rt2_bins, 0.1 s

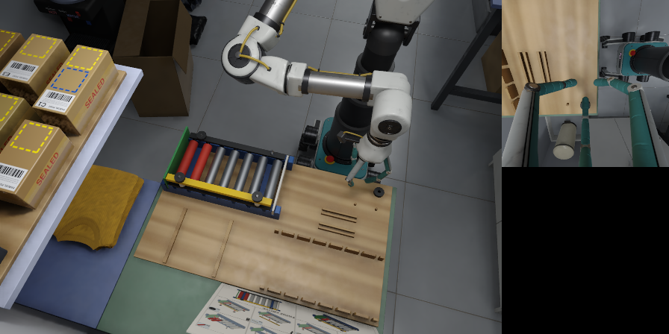R 411 6 849, 0 0 -100, -85 53 0, 40, tips 0 -26 199, 23 13 199, -22 13 199. Base. Camera 952 -140 1765, -47 -15 -87, -27 96 -2

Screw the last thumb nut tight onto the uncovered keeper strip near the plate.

0 129 142 124 128 128 141 197 128 128 128 128 128 128 128 128 128 128 128 128
